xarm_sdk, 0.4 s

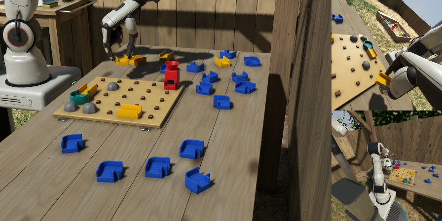R 407 70 100, 2 1 -100, -82 -57 -2, 19, tips 22 38 176, 22 94 178, 9 62 95, -14 57 85, -30 58 76. Base. Camera 971 -1283 545, -26 87 -42, 96 28 -1
arm.set_servo_cartesian([406.9, 69.6, 100.1, -178.9, -0.1, -55.5])
arm.set_gripper_position(117)
arm.move_thumb(21.5, 37.9, 176.4)
arm.move_index(22.1, 94.0, 178.0)
arm.move_middle(9.4, 61.7, 94.8)
arm.move_ring(-13.5, 57.4, 84.6)
arm.move_little(-30.2, 57.9, 76.0)
base.move(0.0, 0.0, 0.0)

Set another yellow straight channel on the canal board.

arm.set_servo_cartesian([361.9, -25.8, 95.9, -179.6, -0.3, -83.0])
arm.set_gripper_position(23)
arm.move_thumb(22.5, 49.2, 174.1)
arm.move_index(23.5, 82.6, 175.4)
arm.move_middle(9.4, 63.4, 89.7)
arm.move_ring(-14.6, 58.6, 80.9)
arm.move_little(-30.2, 58.9, 73.0)
base.move(-0.1, -0.2, 0.0)
